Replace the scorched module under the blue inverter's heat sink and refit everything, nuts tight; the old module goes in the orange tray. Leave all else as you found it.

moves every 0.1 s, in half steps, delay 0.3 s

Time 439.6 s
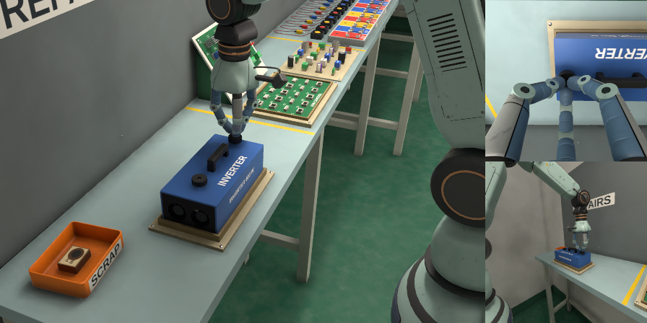C533 R494623474500600500428500431004t500490647i509505647m491505647e552519424

R500500500500386500500
R500508500500402500500
R500516500500430500500
R500518500500486500500
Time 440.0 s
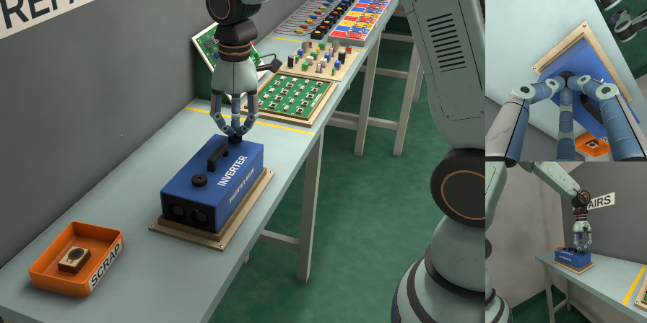C533 R494623474500600500508500400004t500490647i509505647m491505647e552519425

R501518499500544500500
R500520500500588500500
R500520500499610499500
R500520500499620499500m499500501
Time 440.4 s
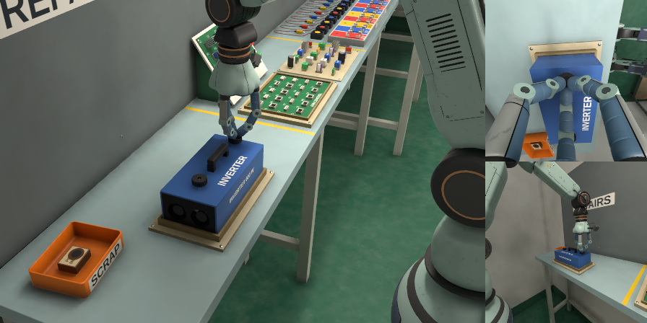C533 R494625474500600500553500415004t500491646i509505646m492505646e552520425

R500520500499622499500
R499520499500620500500t500498501m498500501
R499520499500620500500i499500501
R499520501499622499500
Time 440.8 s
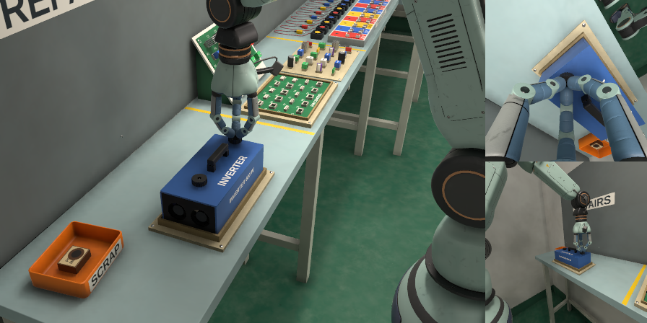C533 R494625474500600500482500402003t500491646i509505646m492505646e552520425

R499520501499622499500
R499520501500622500500m497500501
R499520501500620500500i498501501
R497520503500620500500t500498502m497501502
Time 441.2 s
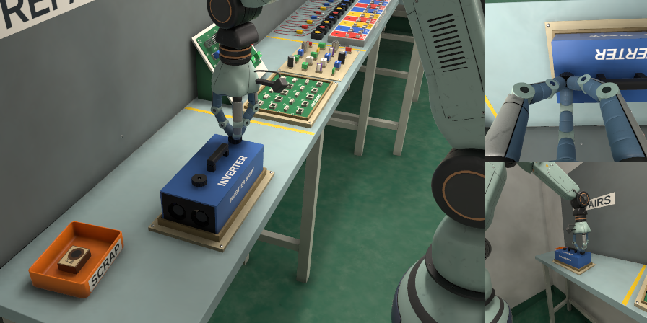C533 R494625473500600500412500452003t500491646i509505646m493505646e552520425

R499520504499622499500m497501502
R500520503500622500500
R500520503501622499500i498502501
R500520503501620499500
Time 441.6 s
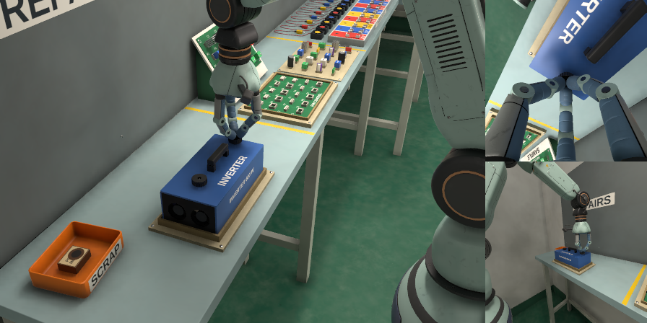C533 R494625473500600500407499537004t500490646i509504646m492504646e552520425

R500520503501620499500
R502520504501620499500
R502520504500622500500i499503501m497502501
R503520503500622500500
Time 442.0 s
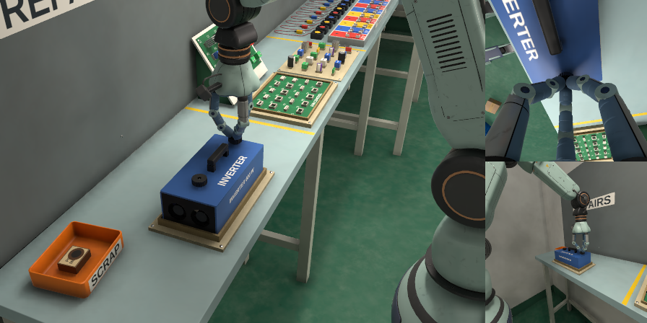C533 R494625473500600500471500596003t500490647i509504647m492504647e552520425

R501520501500622497500
R501520501500620497500m498503502
R501520501500620497500i500503501
R503520500500622497500i500503501
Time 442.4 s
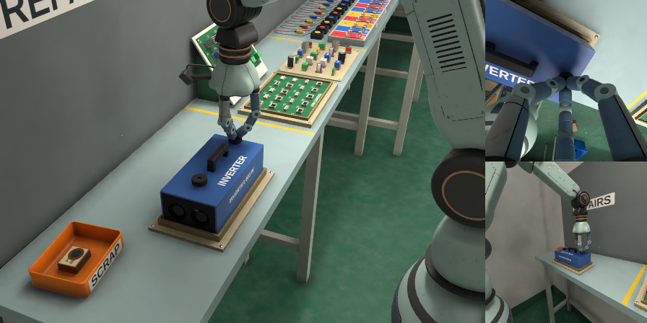C533 R494625473499600500556501583003t500490647i508504647m491504646e552520425

R501520501500618497500
R503520500500602497500t500497501
R503520500499578499500i500503501
R503520500499546499500
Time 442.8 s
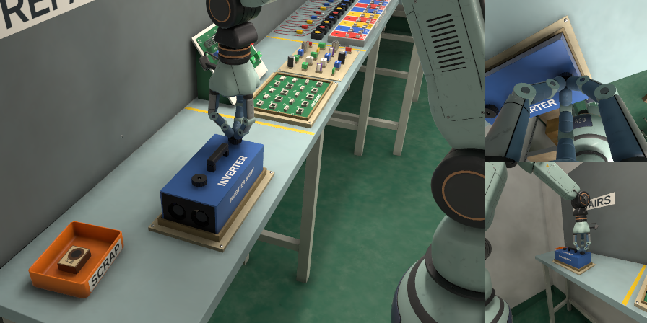C533 R494625473499600500600501509003t500491647i508504647m491505647e552520425

R500520500i500504501
R500520500m499503501
Ri501504501
R500518500t500493501i504506501m495505501
